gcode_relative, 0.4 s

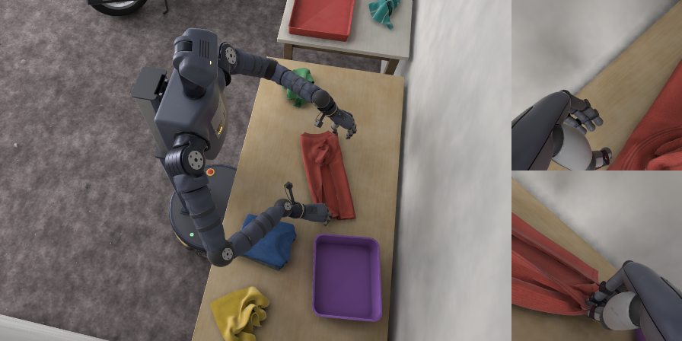R 569 -151 802, 40 10 -91, 89 20 41, 0, tips 14 40 125, 22 50 126, 3 50 126, -13 47 122, -28 49 110. L 587 201 881, 9 -1 -100, -99 12 -9, 33, tips 15 -23 124, 21 -71 126, 4 -70 125, -12 -71 122, -27 -73 109. Base. Camera 453 -776 2382, -12 44 -89, 98 21 -2

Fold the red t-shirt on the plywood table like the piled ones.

T1 G91 G1 X0.9 Y-1.5 Z-1.1
T2 G91 G1 X0.0 Y0.0 Z0.0 A0.0 B0.0 C0.0 S32.4
